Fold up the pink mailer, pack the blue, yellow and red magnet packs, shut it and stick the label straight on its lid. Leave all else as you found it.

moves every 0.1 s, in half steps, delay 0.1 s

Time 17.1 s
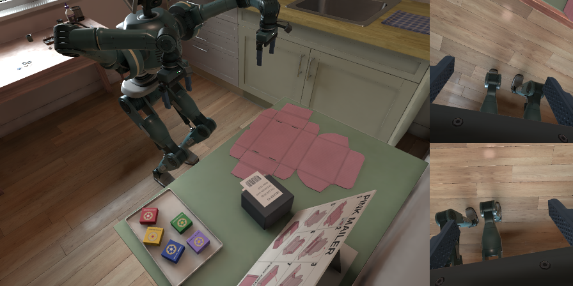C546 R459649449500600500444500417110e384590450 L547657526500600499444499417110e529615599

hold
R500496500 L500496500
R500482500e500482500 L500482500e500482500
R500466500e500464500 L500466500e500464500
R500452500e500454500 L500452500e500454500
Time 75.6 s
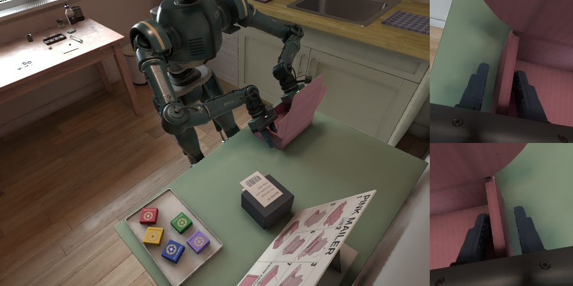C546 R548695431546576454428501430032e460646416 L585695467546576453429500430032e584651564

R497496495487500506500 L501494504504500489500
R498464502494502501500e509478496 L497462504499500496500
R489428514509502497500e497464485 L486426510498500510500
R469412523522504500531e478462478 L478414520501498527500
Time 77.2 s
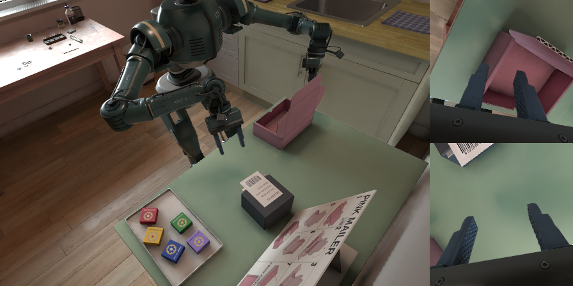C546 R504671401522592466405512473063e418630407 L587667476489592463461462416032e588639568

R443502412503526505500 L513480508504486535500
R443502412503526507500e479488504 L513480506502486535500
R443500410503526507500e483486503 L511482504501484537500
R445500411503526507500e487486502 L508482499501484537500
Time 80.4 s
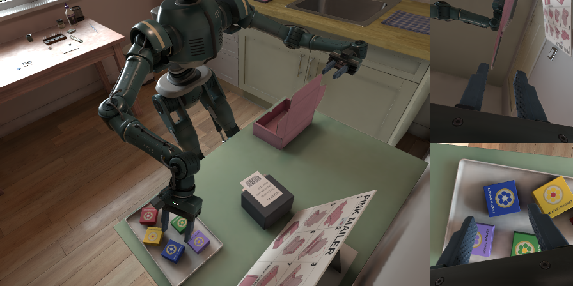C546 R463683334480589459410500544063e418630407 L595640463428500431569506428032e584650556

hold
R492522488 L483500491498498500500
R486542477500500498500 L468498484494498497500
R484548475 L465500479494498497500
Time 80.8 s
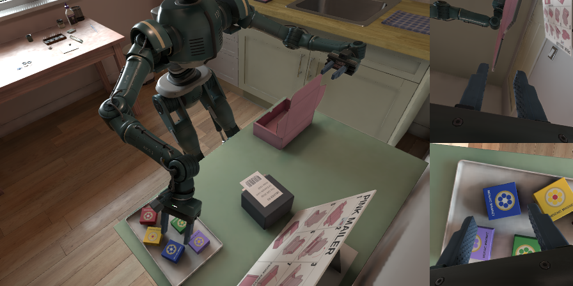C546 R461686333480589459410500544063e418631407 L593641462429500430570505429032e584651556

R487542479 L467500478496498497500
R491536482 L470500474
R492530486 L474498475
R496518491 L482500485
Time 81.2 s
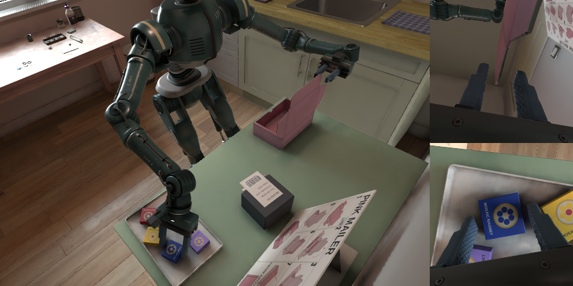C546 R459694328481589459410501544063e422635408 L586640457429500429571502429032e582653556

R500506498
hold
R498500500500500500483 L502500500500500500468
R498500500
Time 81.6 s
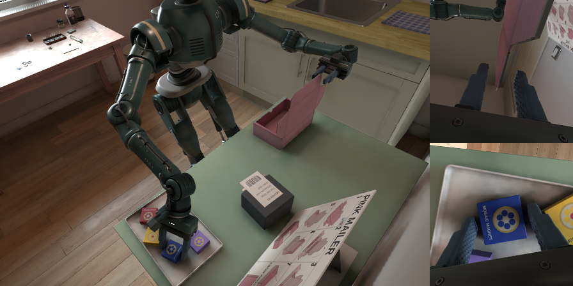C546 R459696328481589459410501544063e423635408 L584640455429500429571502429032e582654555

Re500494498
hold
hold
hold
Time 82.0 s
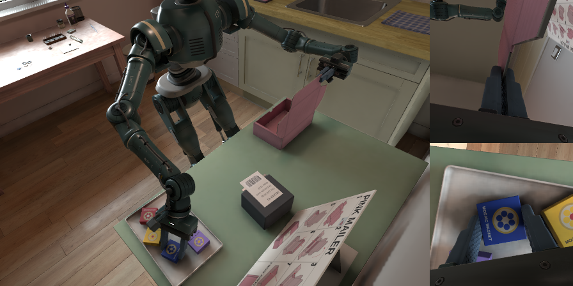C546 R459696328481589459410501544049e423635408 L585640455429500429571502429003e582654555

hold
hold
R511460518502498500500
R521420538506494499500
R530406550513488494500
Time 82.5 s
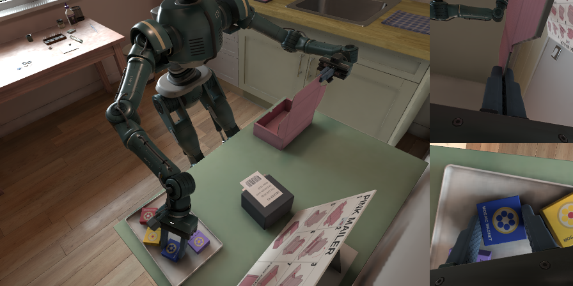C546 R460693329481589460410500543048e421634408 L585640455429500429570502429002e582654555

R535414555522482492500
R543430567522476490500
R551448578518474489500e477480502
R556472585512474492500e477484504
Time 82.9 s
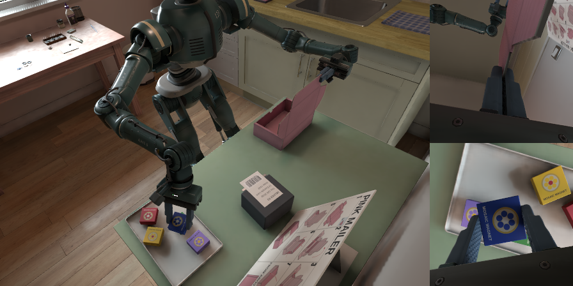C546 R465676339488594468406500534048e415628408 L585640455429500429571502429002e582654555

R559488590507474493500e481494505
R561498592503476492500
R561500592503476492500
R560500594503476492500
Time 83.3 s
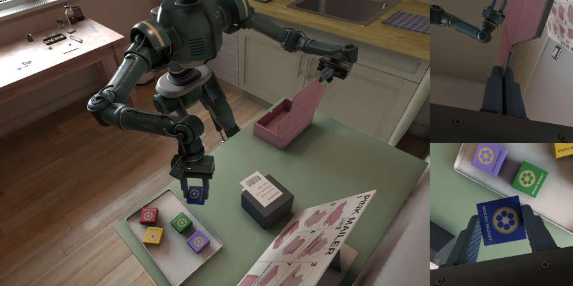C546 R477671358500596473401504515048e411626408 L585640455429500429571502429002e582654555

R561498592503476492500
R561500592503476492500
R561500592501474492500
R559500590501476492500
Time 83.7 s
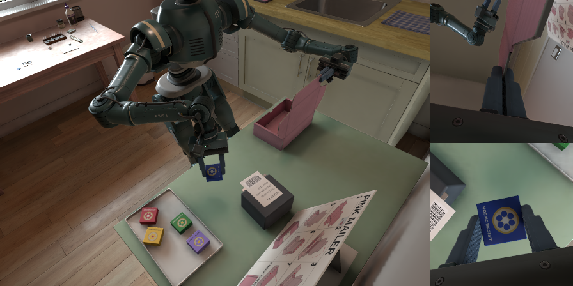C546 R492671381511596476401510495048e413628408 L585640455429500429571502429002e582654555

R561498592503476492500e532506494
R561498592503476492500e538504493
R559500588501476494500
R563502589499474494500
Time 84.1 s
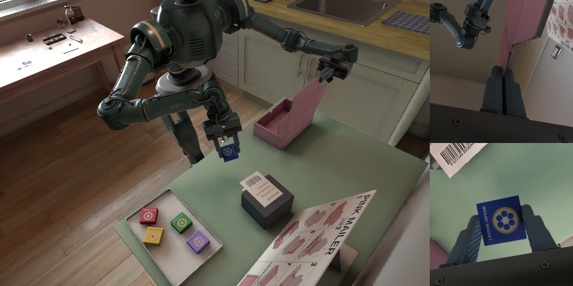C546 R504670401520596480404516477048e419630407 L585640455429500429571502429002e582654555

R566502587499476494500
R570506584497476495500
R573508578494476497500
R576508575494476497500e586510509
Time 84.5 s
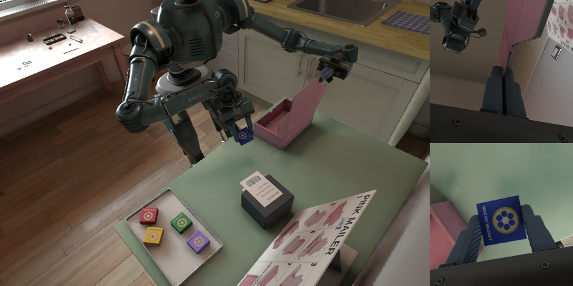C546 R518671420528595483411519459048e433634407 L585640455429500429571502429002e582654555

R578510575492476497500e587506514
R580510575492474497500e588506520
R578510573492474497500e587508526
R580510573492476497500e586506532
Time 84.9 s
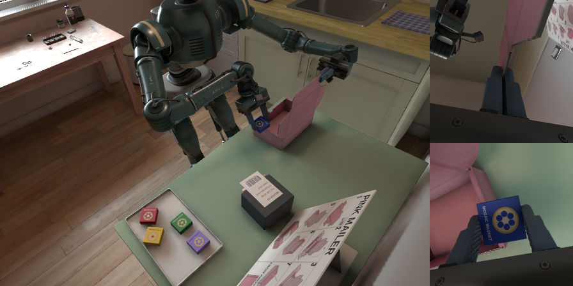C546 R535673437533593483420518443048e453636410 L585640455429500429571502429002e582654555

R573510568492478497500
R545506543494486497500
hold
hold
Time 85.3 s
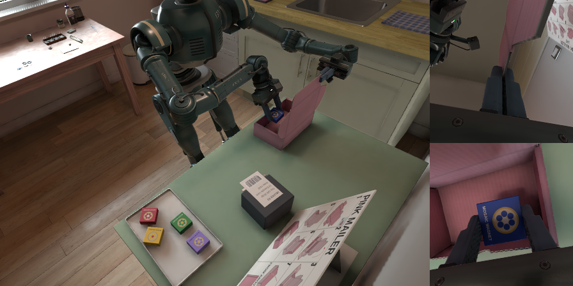C546 R549675450537592484430516430048e468637417 L585640455429500429571502429002e582654555

hold
R515532486491500503500
R527564472481500507500
R530574469478500508500
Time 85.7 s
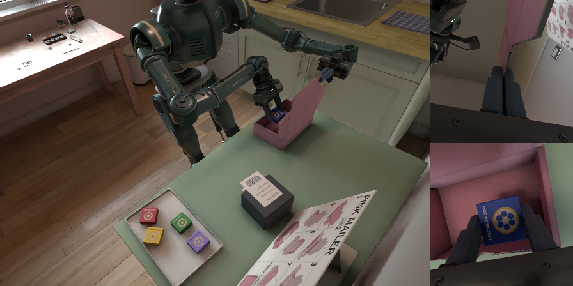C546 R551678449537591481430514430048e469637417 L584640455429500429571502429002e582654555

R528566470481502505500
R522554478487502502500
R517540485494500501500e510508510
R508526491
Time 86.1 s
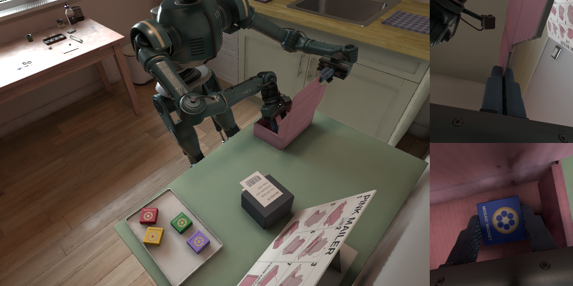C546 R557692443533589469429501430048e474642422 L585640455429500429571502429002e582654555

R503516496
hold
hold
hold
